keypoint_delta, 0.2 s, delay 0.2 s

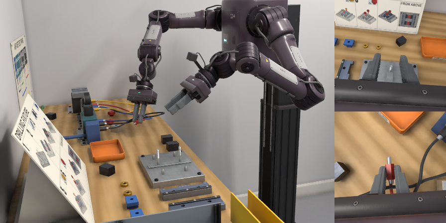R -134 433 1473, -21 86 -45, -91 0 42, 15. L 1 300 1135, -79 58 -22, -27 0 96, 34. Base. Camera 1358, -1 26 96, 100 4 0

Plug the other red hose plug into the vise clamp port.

R585468499486501508513501495 L501500500 B500500500
